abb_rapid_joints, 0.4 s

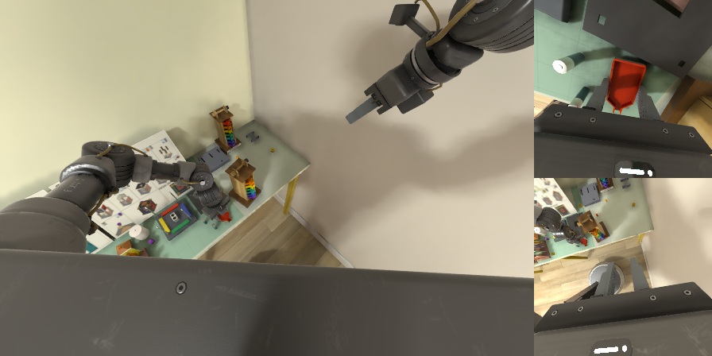R joints 128 42 -92 133 -71 15 148, 446 -175 552, 33 29 -90, 66 -75 0, 26. L joints 63 29 -114 93 -53 -26 26, 408 228 14, 1 0 -100, 83 -55 0, 47. Torso joints 917. Base. Camera 120 3 799, 53 3 -85, 5 -100 0
T_ROB_R: MoveAbsJ [128.2,42.1,-92.2,133.1,-70.6,15.5,147.5], vmax, fine, tool0;
T_ROB_R: g_MoveTo 25.8;
T_ROB_L: MoveAbsJ [62.5,29.3,-113.6,92.5,-53.0,-25.6,26.4], vmax, fine, tool0;
T_ROB_L: g_MoveTo 47.1;
Set_torso [917.0];
Set_base [0.0,0.0,0.0];

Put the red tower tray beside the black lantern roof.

T_ROB_L: MoveAbsJ [62.2,29.2,-113.6,92.0,-52.6,-25.6,26.0], vmax, fine, tool0;
T_ROB_L: g_MoveTo 62.1;
